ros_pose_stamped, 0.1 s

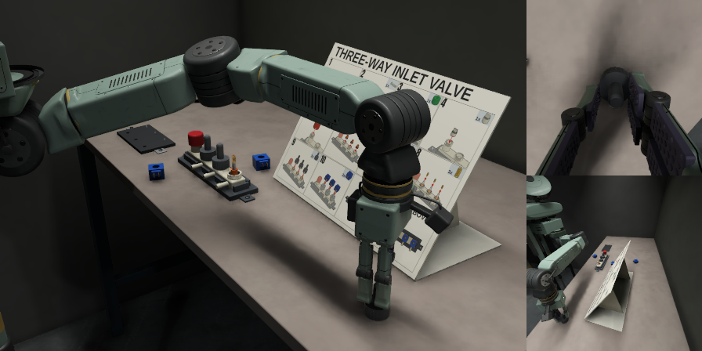R 575 -526 897, 0 0 -100, -89 -45 0, 28. Base. Camera 84 -993 1391, 49 76 -44, 83 -55 -2
pose: {position: {x: 0.5746, y: -0.5262, z: 0.8975}, orientation: {x: 0.851, y: -0.526, z: -0.001, w: 0.002}}
gripper: {position: 0.0277}
base: {forward: 0.0000, left: 0.0000, turn_left: 0.000}

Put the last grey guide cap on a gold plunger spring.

pose: {position: {x: 0.5744, y: -0.5264, z: 0.8940}, orientation: {x: 0.851, y: -0.526, z: 0.003, w: 0.000}}
gripper: {position: 0.0000}
base: {forward: 0.0001, left: 0.0000, turn_left: 0.000}
